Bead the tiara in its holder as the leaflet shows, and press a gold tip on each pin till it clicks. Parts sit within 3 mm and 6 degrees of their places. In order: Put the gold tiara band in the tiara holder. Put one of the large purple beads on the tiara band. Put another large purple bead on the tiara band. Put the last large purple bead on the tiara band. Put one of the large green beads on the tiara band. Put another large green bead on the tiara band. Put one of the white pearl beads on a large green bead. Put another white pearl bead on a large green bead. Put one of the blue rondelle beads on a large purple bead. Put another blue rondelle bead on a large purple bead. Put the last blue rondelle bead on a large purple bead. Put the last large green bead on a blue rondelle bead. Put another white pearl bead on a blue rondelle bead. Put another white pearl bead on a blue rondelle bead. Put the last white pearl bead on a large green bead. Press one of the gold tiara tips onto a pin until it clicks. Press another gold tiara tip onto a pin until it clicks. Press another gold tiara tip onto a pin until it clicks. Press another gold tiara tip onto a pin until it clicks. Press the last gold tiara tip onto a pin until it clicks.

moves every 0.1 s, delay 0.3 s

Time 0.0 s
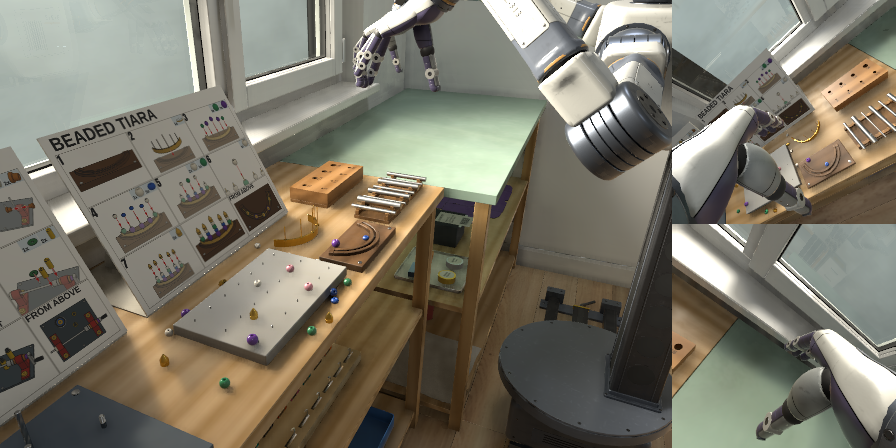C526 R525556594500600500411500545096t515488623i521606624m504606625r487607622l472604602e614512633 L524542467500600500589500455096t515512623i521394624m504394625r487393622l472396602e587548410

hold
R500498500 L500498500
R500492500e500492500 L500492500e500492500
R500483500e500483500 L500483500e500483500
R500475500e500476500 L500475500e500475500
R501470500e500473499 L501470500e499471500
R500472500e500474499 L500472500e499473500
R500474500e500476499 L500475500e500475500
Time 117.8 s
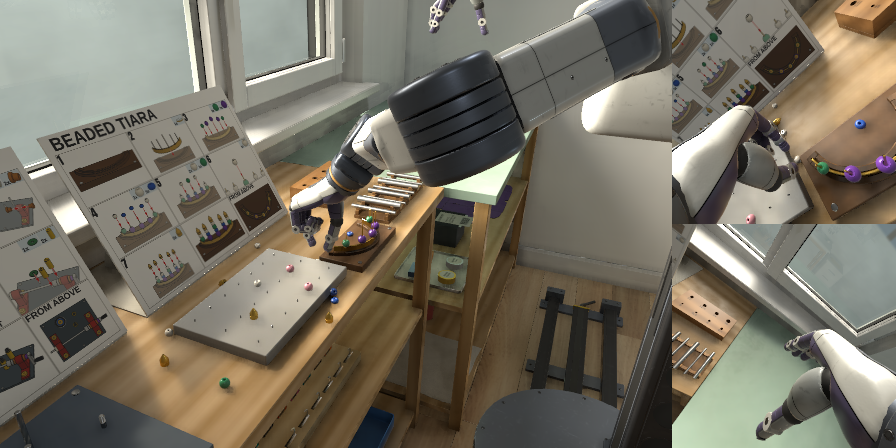C526 R568531564500600500411500545096t515488623i521606624m504606625r487607622l472604602e661502593 L489608451499600498586500449007t515469625i516437625m507457574r490460566l479461560e524531362

hold
L500499500
hold
hold
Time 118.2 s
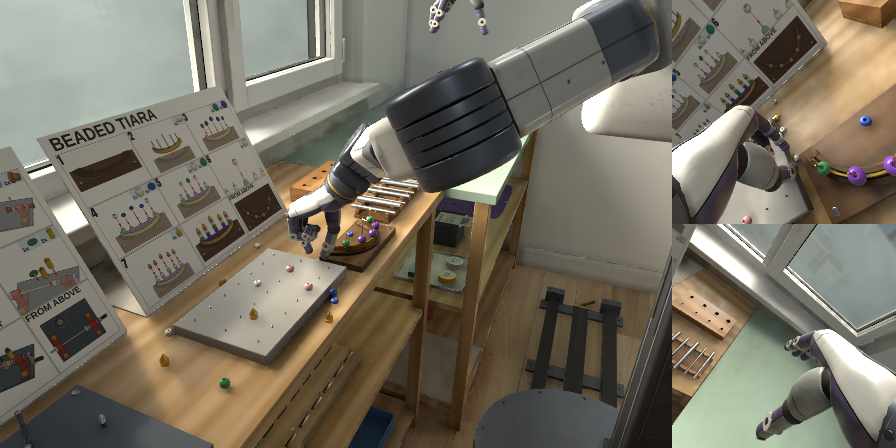C526 R568531564500600500411500545096t515488623i521606624m504606625r487607622l472604602e661502593 L489611451498600497587500450007t515469625i516437625m507457574r490460566l479461560e524532363

hold
L499499501
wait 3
L500501500500499500500
L500502500501498500500
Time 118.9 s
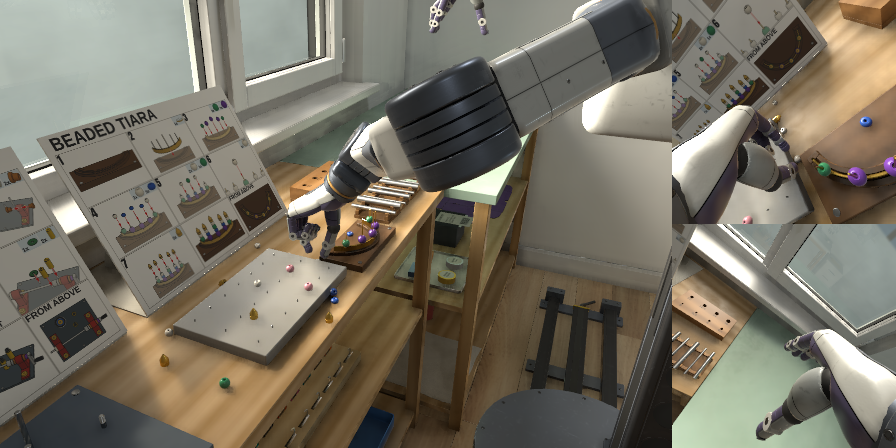C526 R568531564500600500411500545096t515488623i521606624m504606625r487607622l472604602e661502593 L488611451498600497587500450007t515469625i516437625m507457574r490460566l479461560e523532363

L500504500501498499500
L500505500
L501507500500499500500
L501509500
L500510500
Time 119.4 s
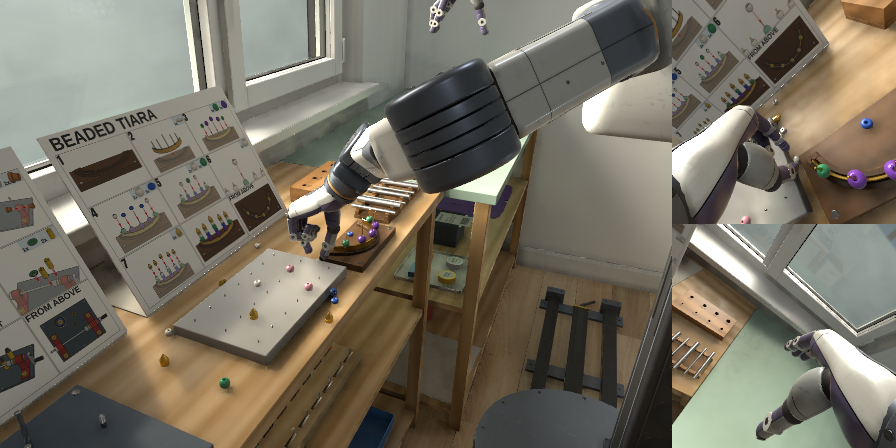C526 R568531564500600500411500545096t515488623i521606624m504606625r487607622l472604602e661502593 L488612451499600498588500452007t515469625i516437625m507457574r490460566l479461560e523533363

L500509500
L500506500
hold
hold
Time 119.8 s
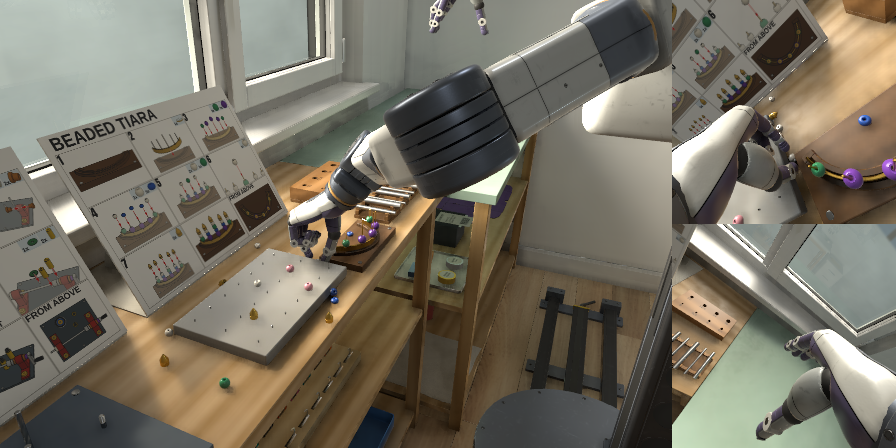C526 R568531564500600500411500545096t515488623i521606624m504606625r487607622l472604602e661502593 L488615451498600497588500453007t515469625i516437625m507457574r490460566l479461560e523535364

Lt500494500i500503501
hold
Lt500494499i500504500
hold
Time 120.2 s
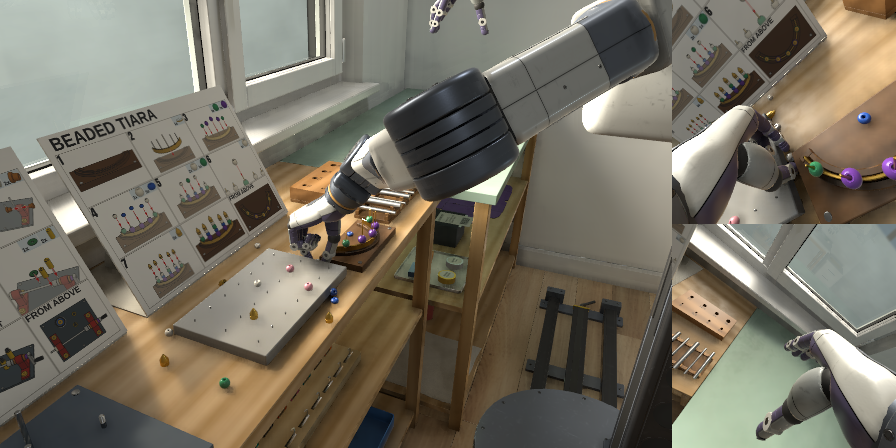C526 R569531564500600500411500545096t515488623i521606624m504606625r487607622l472604602e661502593 L488616451498600498588500452007t515469625i516437625m507457574r490460566l479461560e523535364

Lt500495499i500505499m500500498r500500498l500500498
Li501505499m500500497r500500497
Lm500500497l500500497
Li501505499m500500497r500500497
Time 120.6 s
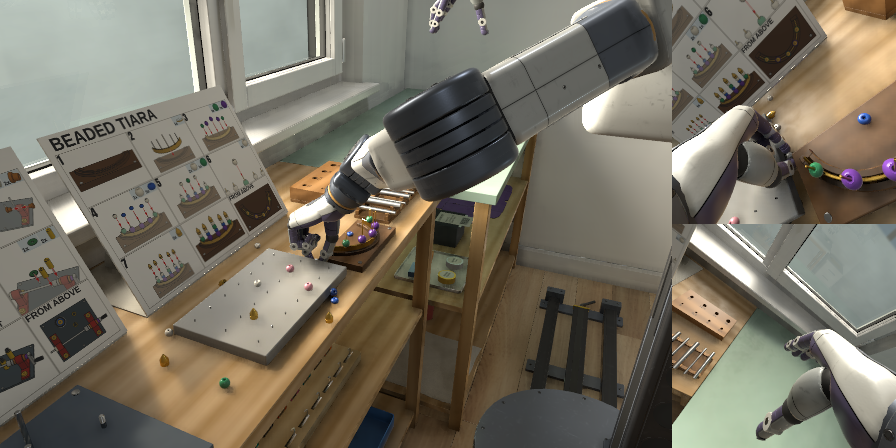C526 R568531564500600500411500545096t515488623i521606624m504606625r487607622l472604602e661502593 L488616451498600498588500452000t515463624i516440626m507457574r490460566l479461559e523535364

Lr500499498
Lm500500498l500499499
Lt501496499r500499499
hold
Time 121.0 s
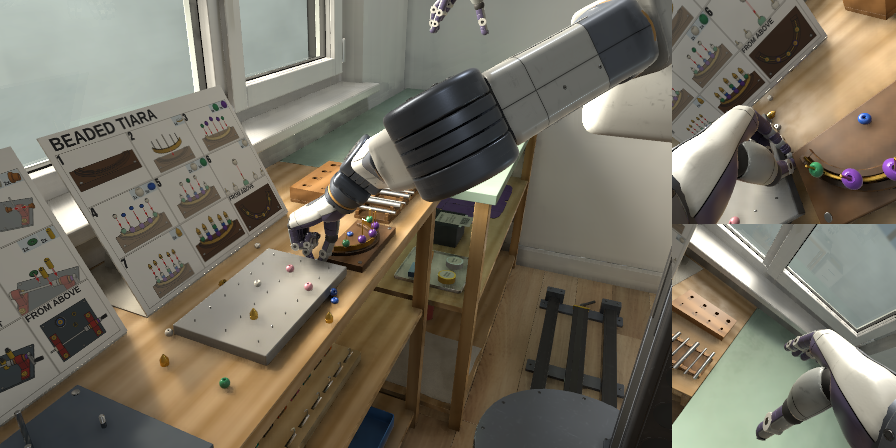C526 R568531564500600500411500545096t515488623i521606624m504606625r487607622l472604602e661502593 L488616451498600498588501452000t515463625i516441626m507457570r490460562l479461557e523535364

L499500500
L498498501
L494498503
L491498505
L490500506
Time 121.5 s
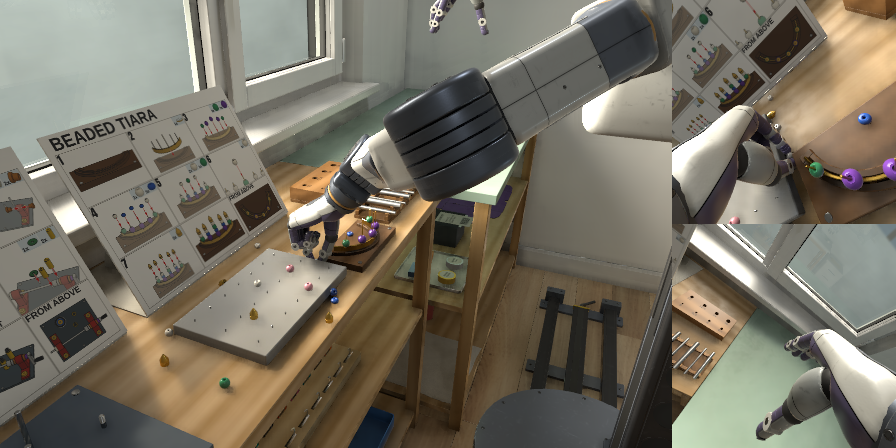C526 R568531564500600500411500545096t515488623i521606624m504606625r487607622l472604602e661502593 L488615451498600498588500452000t515463625i516442626m507457569r490459562l478460556e523535364

L491500507
L493500508500499500500
L495499509500498500500
L497500510501495500500
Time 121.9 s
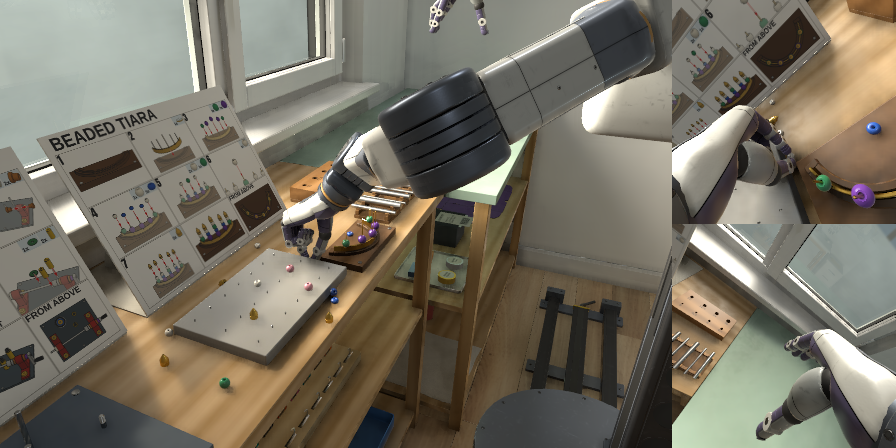C526 R568531564500600500411500545096t515488623i521606624m504606625r487607622l472604602e661502593 L485615453498600497588500452000t515462624i516442626m507457569r490459562l478460556e522535366

L497500511501493500500
L498501513501492500500e492503516
L498501514500491500500e492504517
L498501516500491500500t501497499i500503499
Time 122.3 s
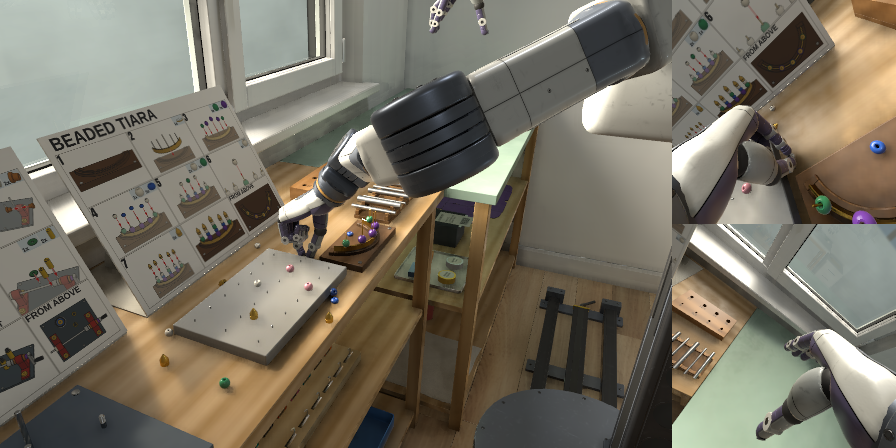C526 R569531564500600500411500545096t515488623i521606624m504606625r487607622l472604602e661502593 L483615457499600498590500457000t515461624i516443625m507457569r490459562l478460556e520537370

L498501516500491499500t501496499
L498500516500492500500
L498500516501492500500
L498500517501492500500t500504501i500499501m499500505r500501505l501502503
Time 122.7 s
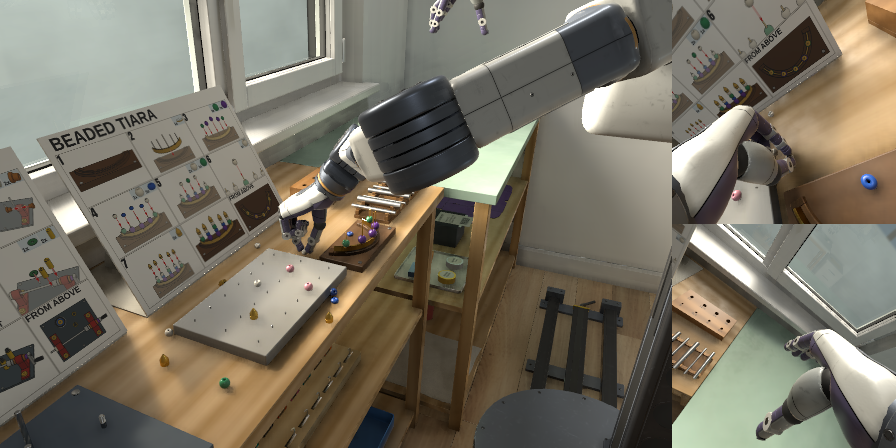C526 R568531564500600500411500545096t515488623i521606624m504606625r487607622l472604602e661503593 L482615462499600499594500467000t515461624i516444625m507457569r490459562l478460556e518538375

L498500516501491500500
L498500516500491500500r500501503
L498500516500492500500r500500501l500500501
L498500515500493500500
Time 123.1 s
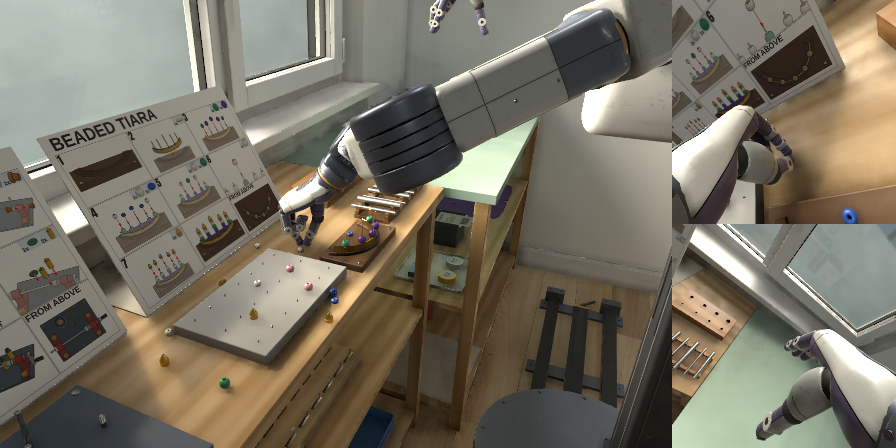C526 R568531564500600500411500545096t515488623i521606624m504606625r487607622l472604602e661503593 L482615469500600500598500479000t515461624i516444626m506457573r490460565l479461558e516542384

L499500513500493500500
L499502508500495500500
L499503505
hold
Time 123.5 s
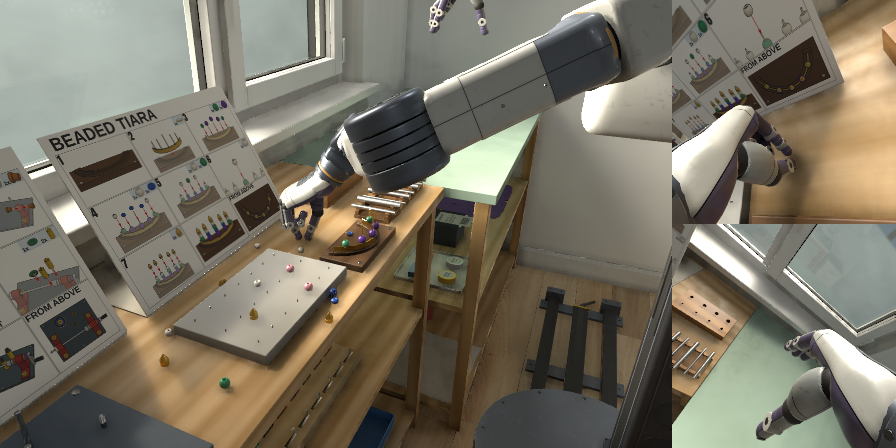C526 R568531564500600500411500545096t515488623i521606624m504606625r487607622l472604602e661503593 L481615475500600500599500489000t515462624i516444626m506457574r490460566l479461559e515544391

Lt500505500i499494500
Lt500508500i499490499
Li498488499
L500501500
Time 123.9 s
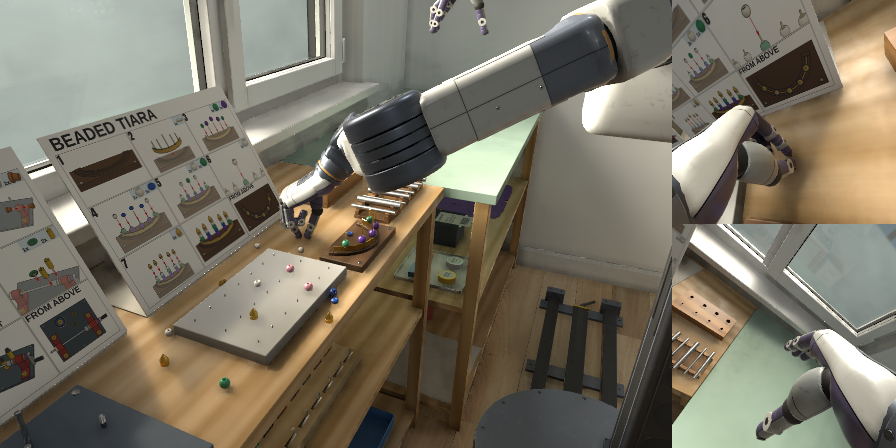C526 R568531564500600500411500545096t515488623i521606624m504606625r487607622l472604602e661503593 L481616476500600500600500491000t515463625i516444626m506457574r490460566l479461559e514545393

Lt500503500i500498501
Lt500503500i500502501
hold
Lt500497499i500502499r500500499
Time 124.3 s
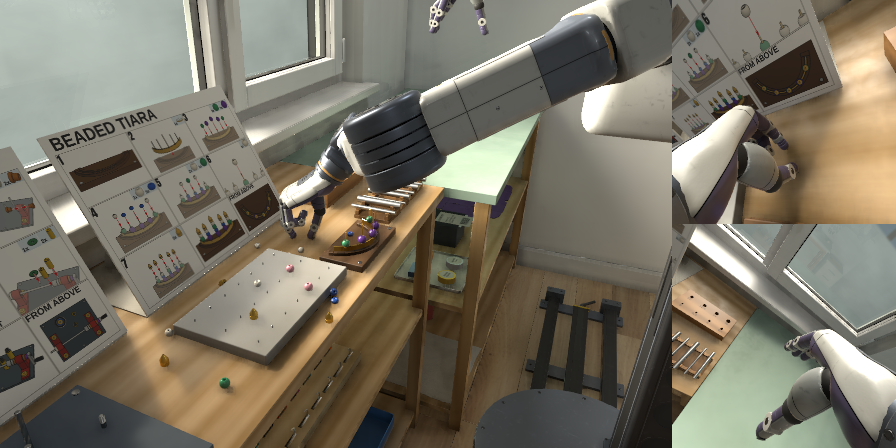C526 R568531564500600500411500545096t515488623i521606624m504606625r487607622l472604602e661503593 L481616476500600500600500491009t515469624i515433625m506456574r490460566l479461559e514545393

Lt500499500i500503499r499500500
hold
L501497499i500502500
L501491497
L499487495498501501500e497490496
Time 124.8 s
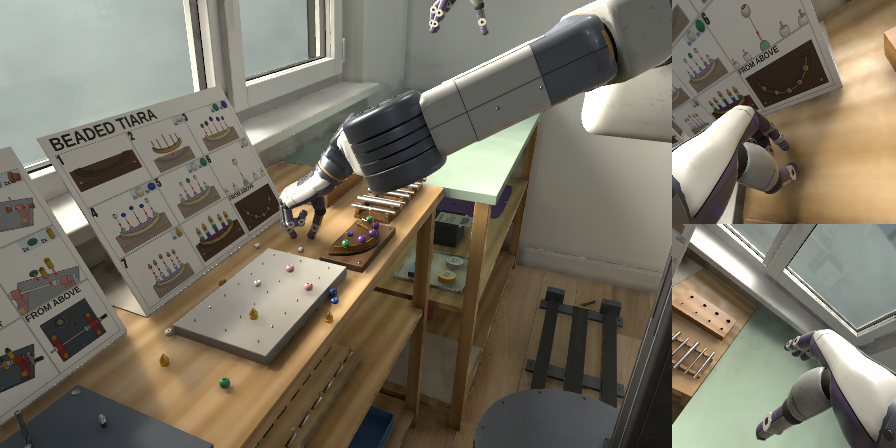C526 R568531564500600500411500545096t515488623i521606624m504606625r487607622l472604602e661503593 L481616476500600500600500491009t515470624i515435625m506457574r490460566l479461559e514545393

L499489493494503502500i500500501
L500493491490506503500i500499500
L501495488487508504500
L501495485485509504500
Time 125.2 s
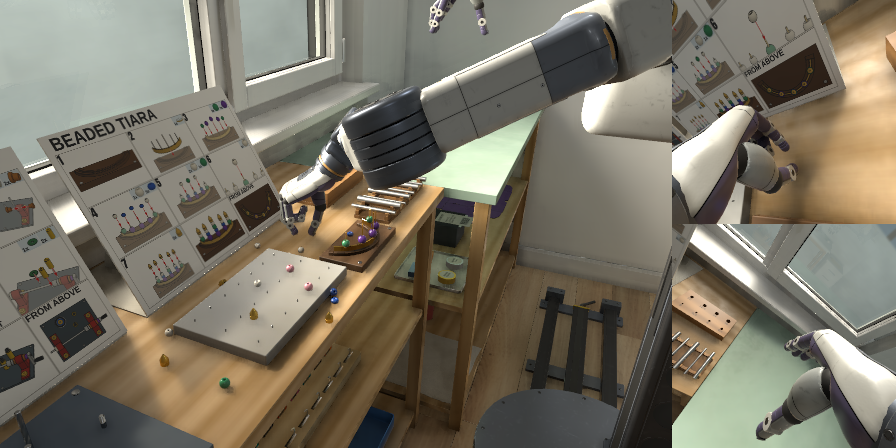C526 R568531564500600500411500545096t515488623i521606624m504606625r487607622l472604602e661503593 L481612475499600498600501490008t515470624i515437625m506457574r490460566l479461559e514544392

L500495483484509505500
L500496485485509505500
L501498489486508504500
L501502492489506503500
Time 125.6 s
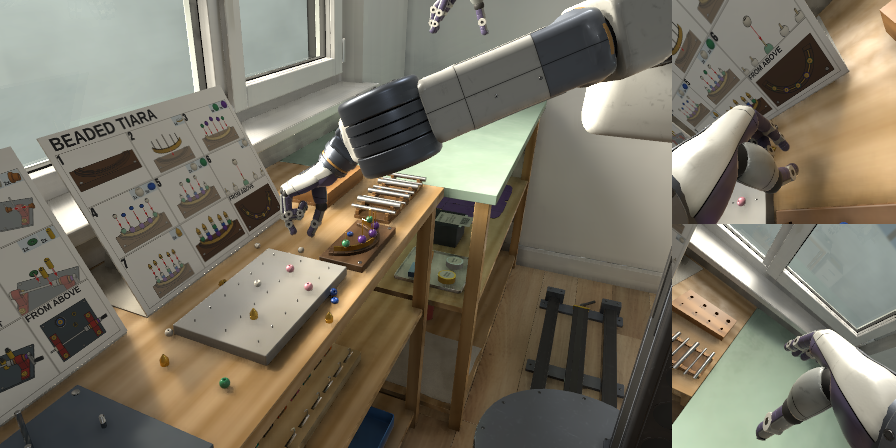C526 R568531564500600500411500545096t515488623i521606624m504606625r487607622l472604602e661503593 L481610468492597479598504478009t515470624i516436625m506457574r490460566l479461559e513540392

L500506493
L500508494
hold
L500501499500500500500
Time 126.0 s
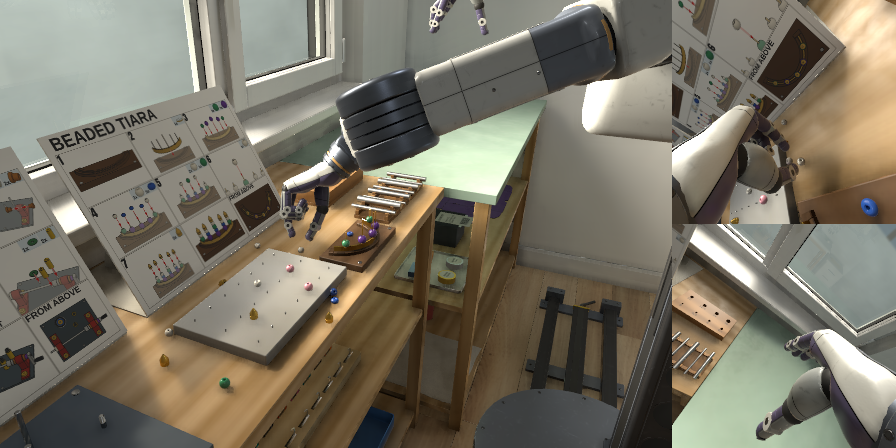C526 R568531564500600500411500545096t515488623i521606624m504606625r487607622l472604602e661503593 L481610464485593466595504470009t515470624i516436625m506457574r490460566l479461559e512539393

hold
hold
hold
L499504500e499499502
L499509499e500502503
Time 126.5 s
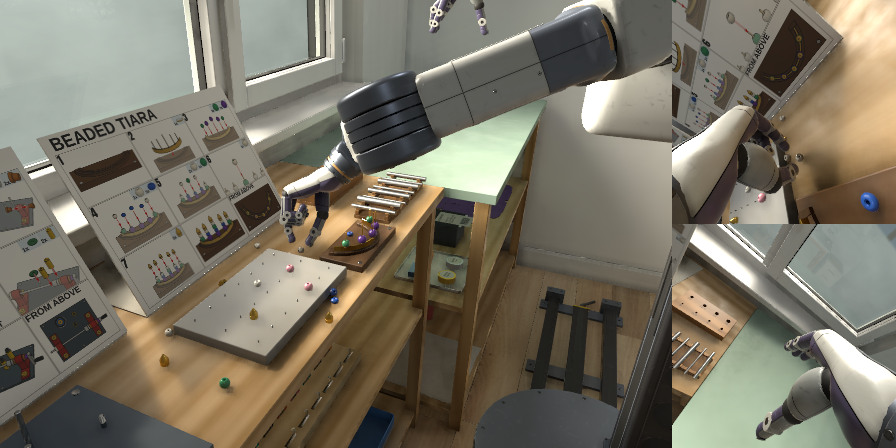C526 R568531564500600500411500545096t515488623i521606624m504606625r487607622l472604602e661503593 L481611463485593466595504470009t515470624i516436625m506457574r490460566l479461559e512540392

L499512499e500502503
L500511500e501504502
L500507500
hold
hold
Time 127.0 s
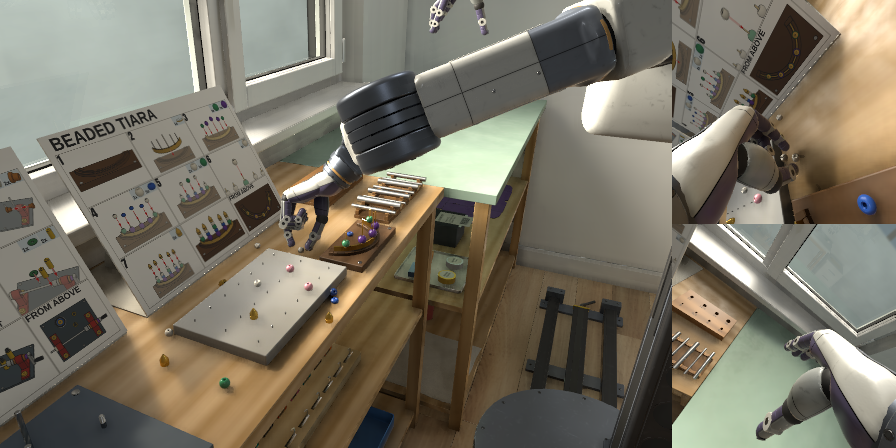C526 R568531564500600500411500545096t515488623i521606624m504606625r487607622l472604602e661503593 L480615462485593465595504470009t515470624i516436625m506457574r490460566l479461559e512540393

Lt500496500i500503500
hold
L500502500i500503500
Lt501495500i500504500
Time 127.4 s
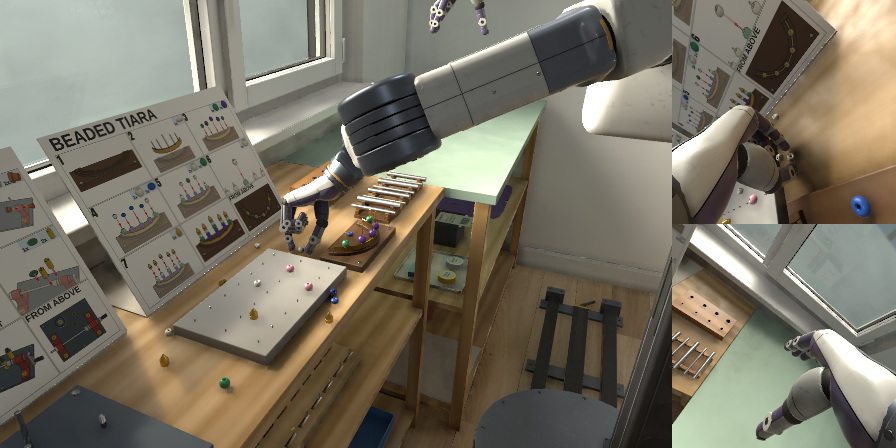C526 R569531564500600500411500545096t515488623i521606624m504606625r487607622l472604602e661503593 L480616463485593466595504470009t515470624i516436625m506457574r490460566l479461559e513541393

hold
Lt501495500i500504500
Lt502497499i500501499
Lt502495499i501504499m500500498r500500498l500499499
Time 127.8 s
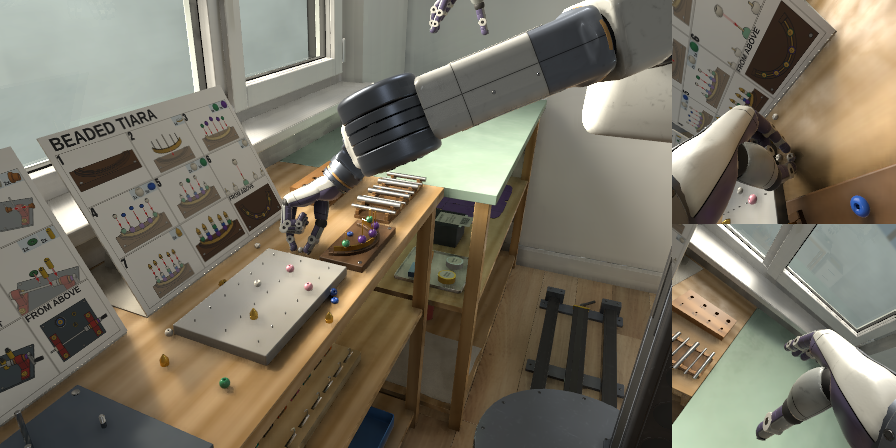C526 R569531564500600500411500545096t515488623i521606624m504606625r487607622l472604602e661503593 L481616463485593466595504470003t514467624i516440625m506457574r490460566l479461559e513541394

Lt502495498m500500497r501500497l501499498
Lt502495499l501500497
Li500503499m500500497r500500497l501500498
Lm500500497l500500498
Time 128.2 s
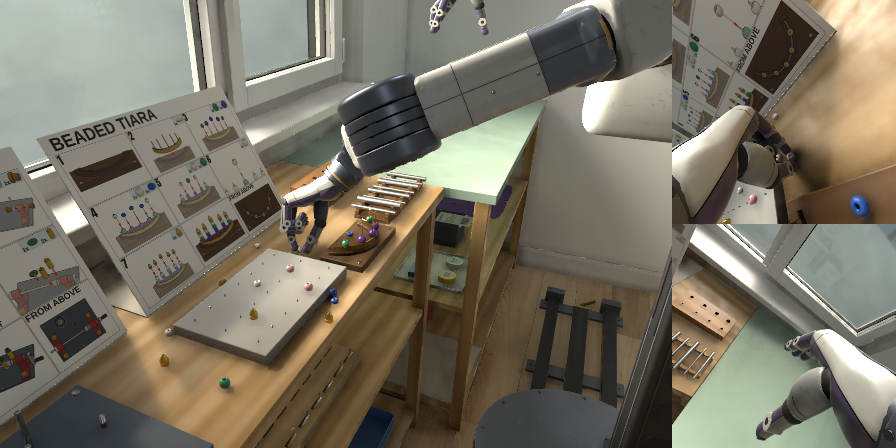C526 R569531564500600500411500545096t515488623i521606624m504606625r487607622l472604602e661503593 L481616463485593466595504470000t514465624i516443625m506456573r490460564l479461558e513541394

Lr500499498
L500501499501500500500m500500498l500499499
L500500498506500498500
L499500496512500496500
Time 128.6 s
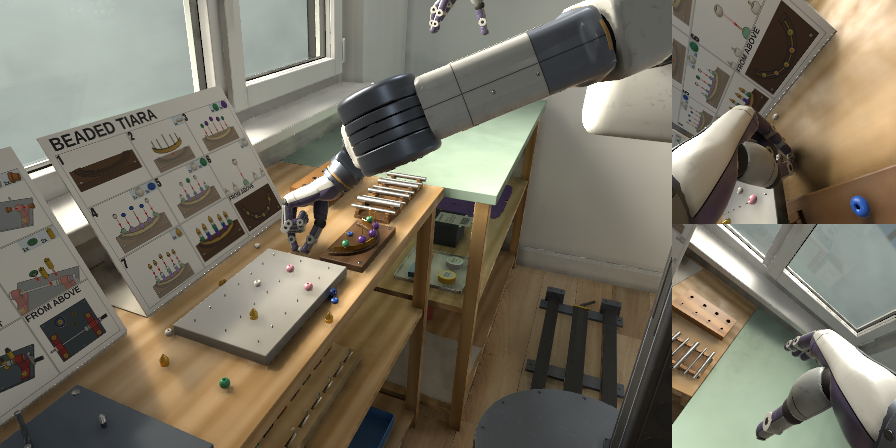C526 R569531564500600500411500545096t515488623i521606624m504606625r487607622l472604602e661503593 L480616463485593466595504470000t514464624i516443625m506456570r490460562l479461556e513541394

L499499495516500495500
L499500495517500495500i500502499
L498500496517500495500
L498500496517500495500
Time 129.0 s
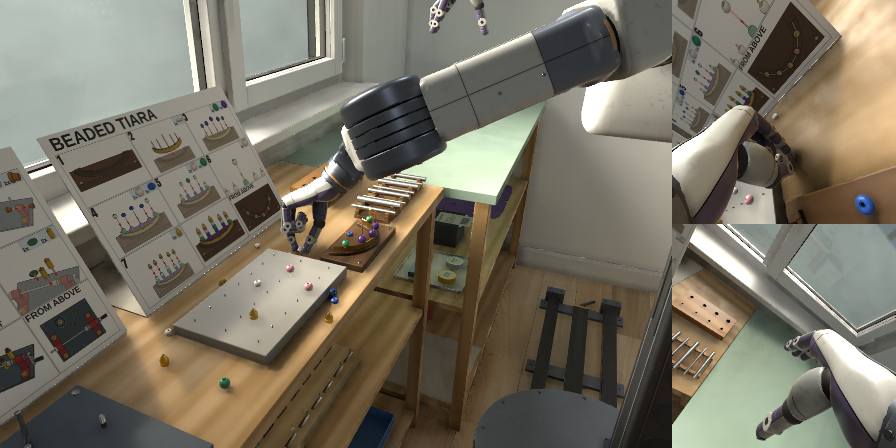C526 R569531564500600500411500545096t515488623i521606624m504606625r487607622l472604602e661503593 L480616462489597478595504470000t514464624i516443625m506456568r491459561l479460555e514540387

L498500495517500495500
L499500495517500495500
L499500495517500495500e510495478
L499500496517500495500t499498499i500503500
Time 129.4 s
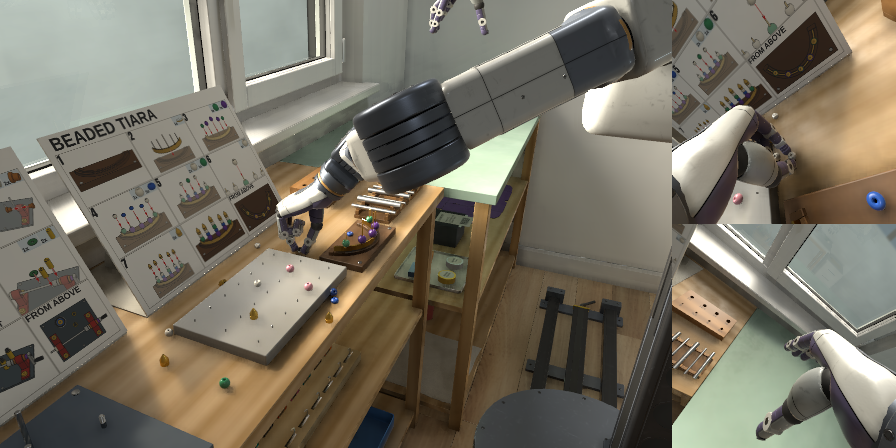C526 R568531564500600500411500545096t515488623i521606624m504606625r487607622l472604602e661503593 L480616461496600500596504471000t515463624i516443625m506456568r491459561l479460555e518539376

L498501495517500495500
L499501496515500496500i500502500
L499501496510500497500t501503500i500498500m500500502r500500502l500500501
L499500498505500499500t501508501i499492500m500501503l500501502
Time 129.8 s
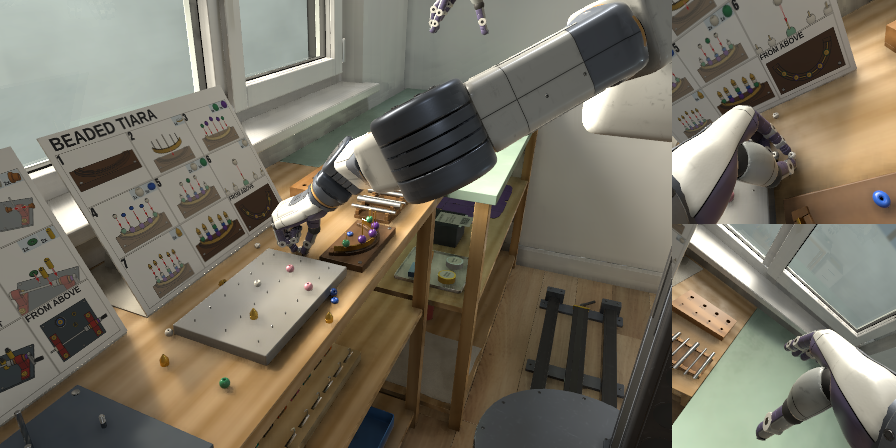C526 R568531564500600500411500545096t515488623i521606624m504606625r487607622l472604602e661502593 L480616461502598522596504472000t514462624i516444625m506456568r491459561l479460555e522538368

L500500500m500501503r500501503l500501503
Lm500500502r500500502
Lm500499502
hold
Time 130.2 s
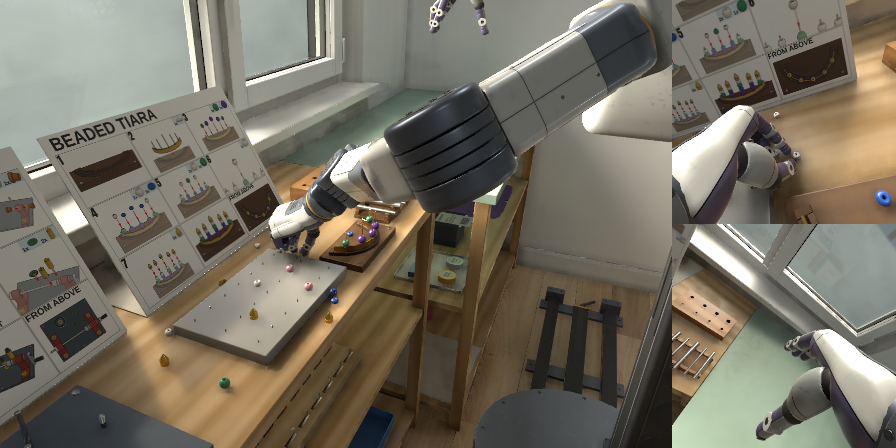C526 R568531564500600500411500545096t515488623i521606624m504606625r487607622l472604602e661502593 L480616460505595531596504472003t515467624i516439625m506457571r491459563l479461557e524538365

Lt500502500m500500501
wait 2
Lt500502501
Lt499502501
Lt499503501
L500501500499500500500t499497501i500503501m500500501r499501502l500500501
L500501502493499502500t500496500
L500500503487499504500i500504500
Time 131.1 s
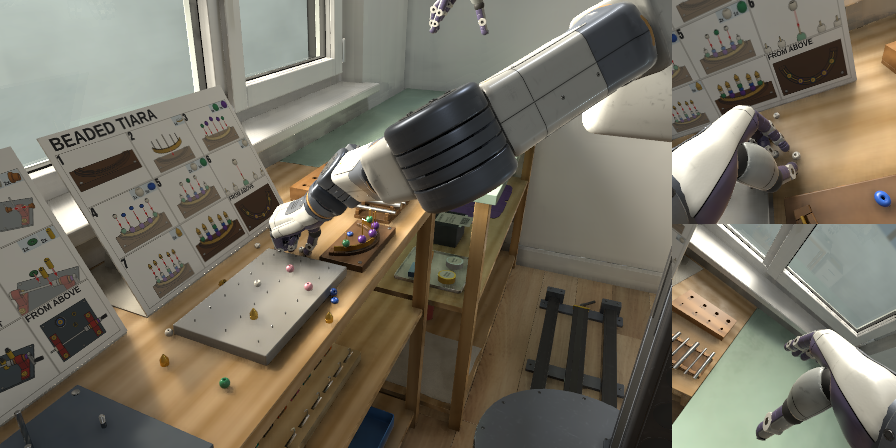C526 R568531564500600500411500545096t515488623i521606624m504606625r487607622l472604602e661502593 L480616460505595531596504472007t515469624i515437625m506456573r491459564l479461558e524538365

L500501505483500505500t500494499i501504499r500500499
L500501504484500505500t499498500i500502500r500499500
L501500503489500503500
L501500501
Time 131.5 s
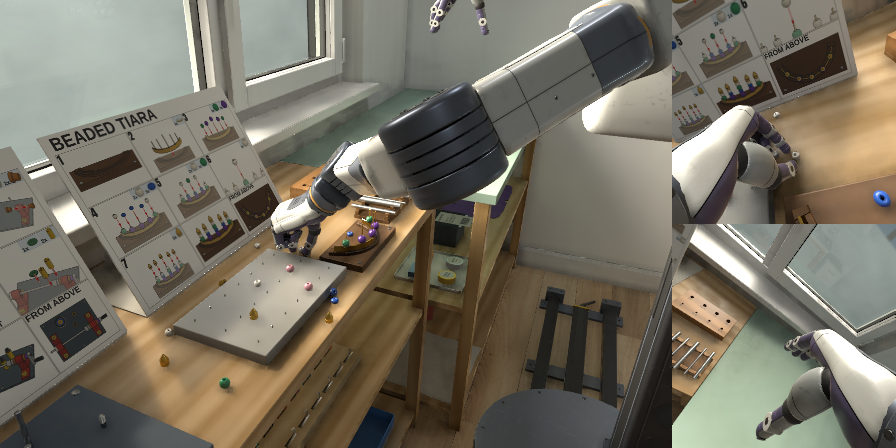C526 R569531564500600500411500545096t515488623i521606624m504606625r487607622l472604602e661502593 L480616460501598518596504472001t515465624i516441625m506457574r490460566l478461559e521539369

L500500501
L501500503t500501500
L502500506t500502500
L502501508e496500507
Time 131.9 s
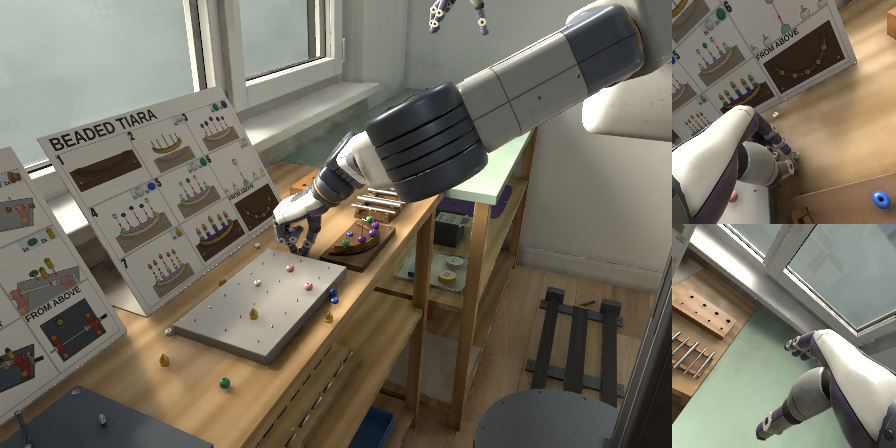C526 R569531564500600500411500545096t515488623i521606624m504606625r487607622l472604602e661502593 L480616461498600508596504472000t515464625i516442626m506456574r490459566l478461559e520539373

L502501509
L502500509
L503500510
L503501510
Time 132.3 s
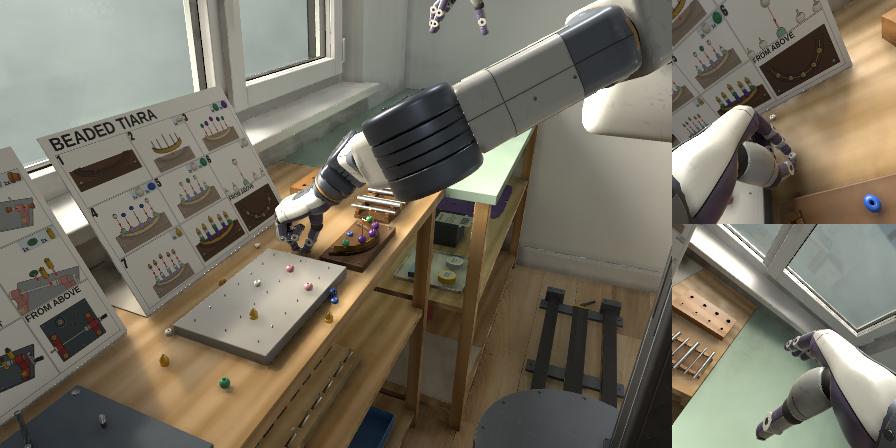C526 R569531564500600500411500545096t515488623i521606624m504606625r487607622l472604602e661503593 L481616463498600508596504472001t514465624i516442626m506456574r490459566l478461559e518539375

L503501509
L502500507t501500500
L501500505
L500501503t501499500
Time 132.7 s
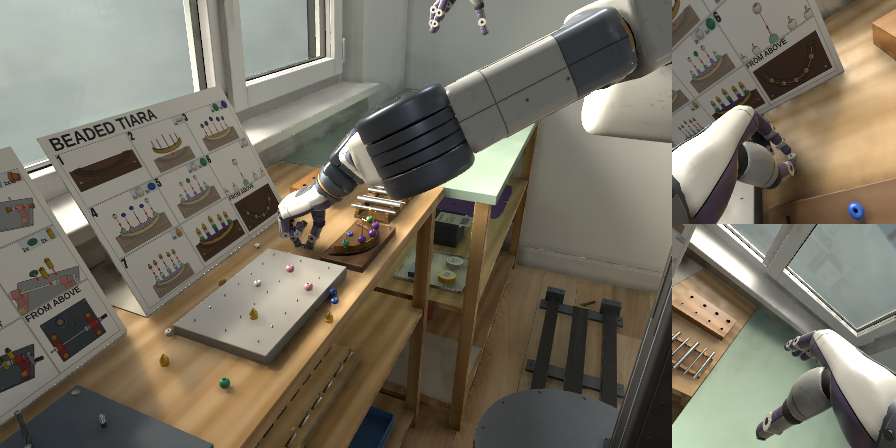C526 R568531564500600500411500545096t515488623i521606624m504606625r487607622l472604602e661503593 L482616467498600508596504472001t514465624i516442626m506456574r490459566l478461559e518540378

hold
hold
hold
L500500500
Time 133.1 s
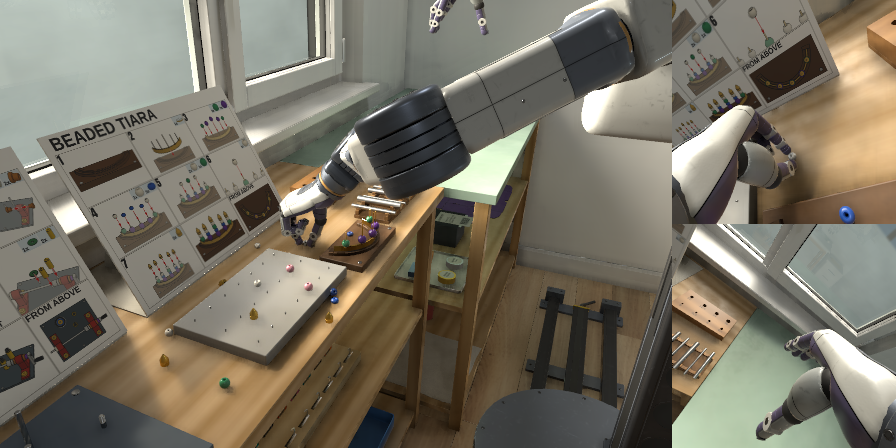C526 R568531564500600500411500545096t515488623i521606624m504606625r487607622l472604602e661503593 L482616469498600508596504472001t515465624i516442626m506456574r490459566l478461559e517541379

L499500498t500506500i499495500
L497499495t500507500
L495499493499501501500t500508500
L495499493498503501500t500504500
L495500493497504501500t500499500
L494500492496505501500t500498500
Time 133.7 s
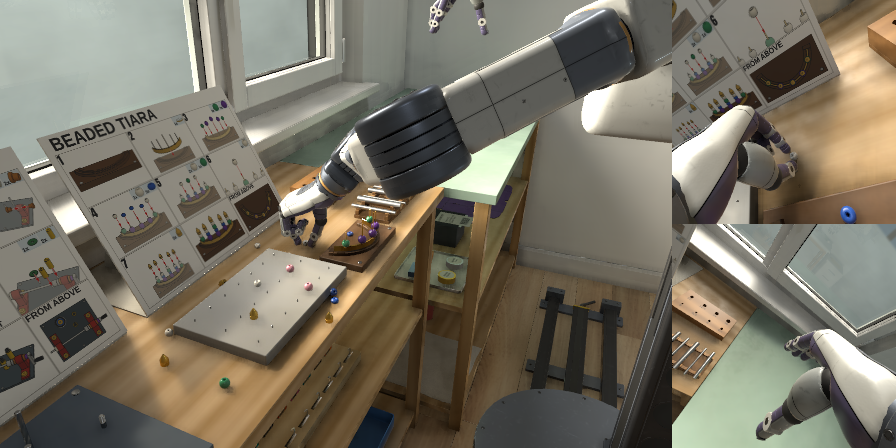C526 R568531564500600500411500545096t515488623i521606624m504606625r487607622l472604602e661503593 L482616467498600508596504472007t515469624i515438626m506456574r490459566l478461559e518540378

L494500491496505502500
L493500491496506502500
L494500491496506501500
L494500492497505501500
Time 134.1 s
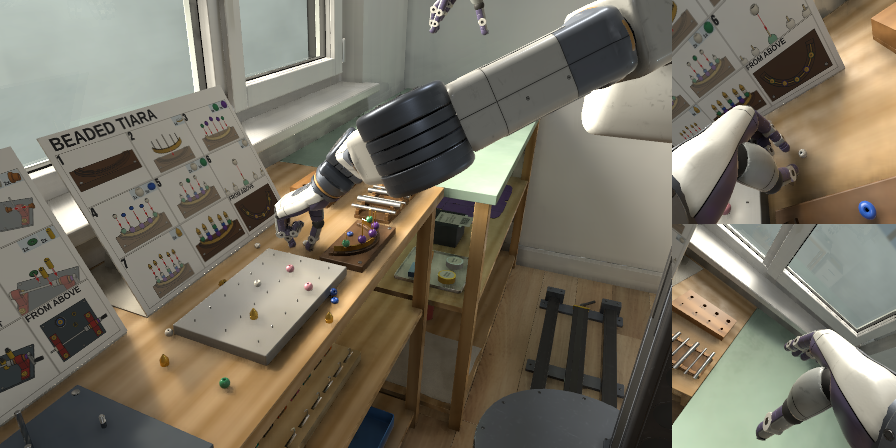C526 R568531564500600500411500545096t515488623i521606624m504606625r487607622l472604602e661503593 L479615464497600504594504466008t515470624i515437626m506456574r490459566l478461559e518539376

L496500494497503501500
hold
hold
hold
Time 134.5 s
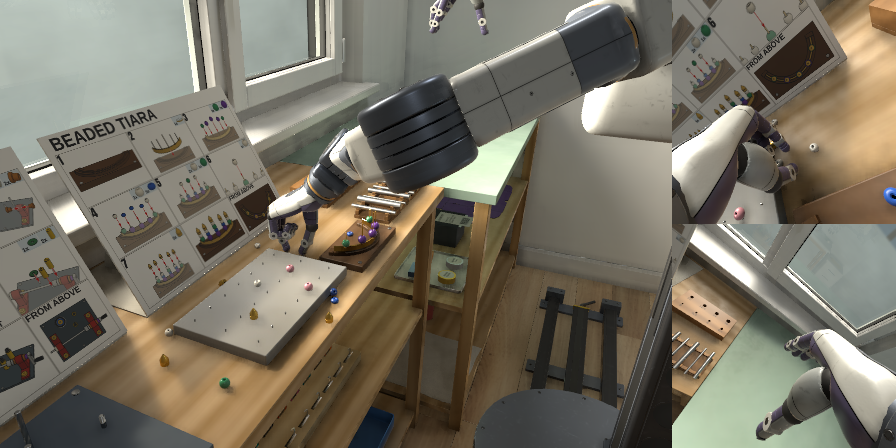C526 R568531564500600500411500545096t515488623i521606624m504606625r487607622l472604602e661503593 L477615461495600500592504460008t515470624i515437626m506456574r490459566l478461559e518538375

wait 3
L500501500
hold
hold
L499501496
L497501493
L495501491e501495495
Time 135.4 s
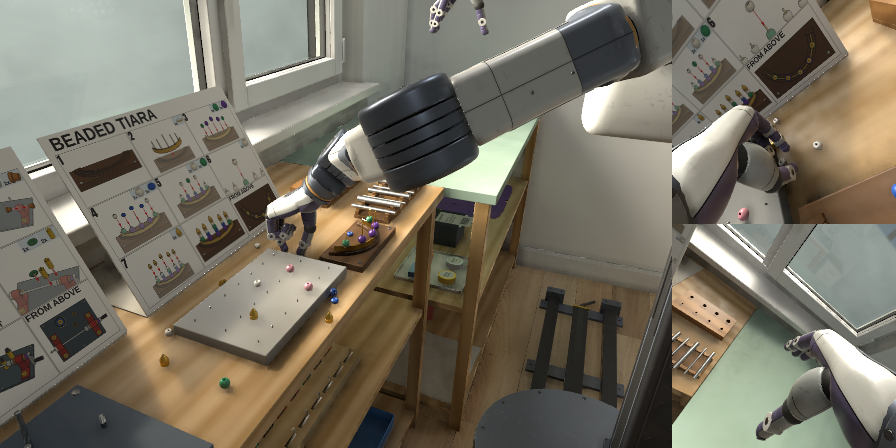C526 R569531564500600500411500545096t515488623i521606624m504606625r487607622l472604602e661503593 L477615460495600498591504459008t515470624i515437626m506456574r490459566l478461559e518537375

L495502492
L497502494
hold
L500502499500501500500t498501500
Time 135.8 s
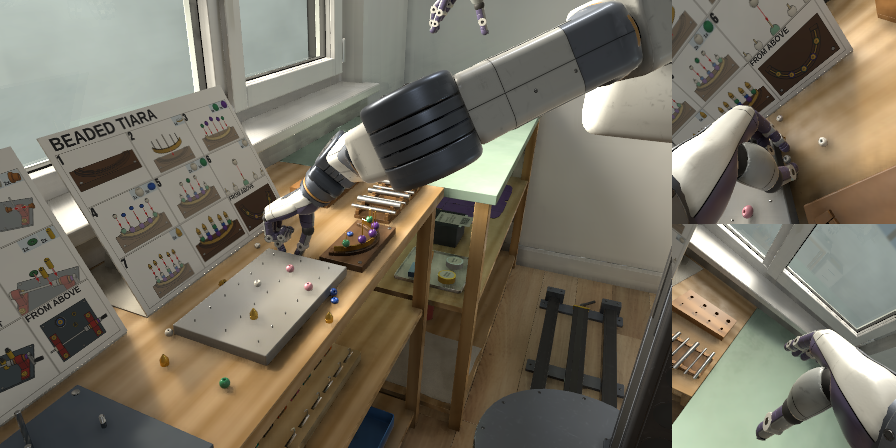C526 R569531564500600500411500545096t515488623i521606624m504606625r487607622l472604602e661503593 L476616458495600498591504459008t516470624i515437626m506456574r490459566l478461559e518537373

Lt499496500i501506500
hold
Li501506499
Lt499495500
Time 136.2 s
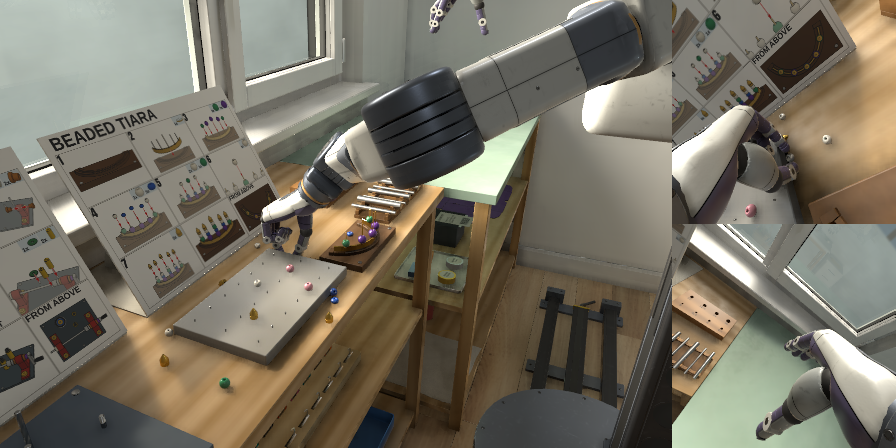C526 R569531564500600500411500545096t515488623i521606624m504606625r487607622l472604602e661503593 L475616457495600498591504459007t516469624i515437626m506456574r490459566l478461559e518536373

Lt499499499i500503499
Lt499497499i500504499m500500498r500500498l501500499
Lt500497499m500500497r500500497l501500498
Lm500500497l501500497
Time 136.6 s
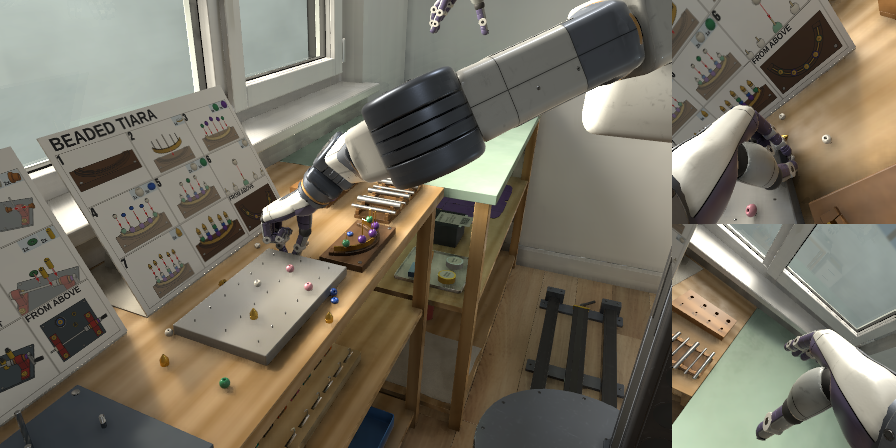C526 R569531564500600500411500545096t515488623i521606624m504606625r487607622l472604602e661503593 L475615457495600499591504458001t516466625i516444625m506456574r490459566l478461559e519536372

Lm500500497r500500497
hold
Lr500499498
hold
L500501500
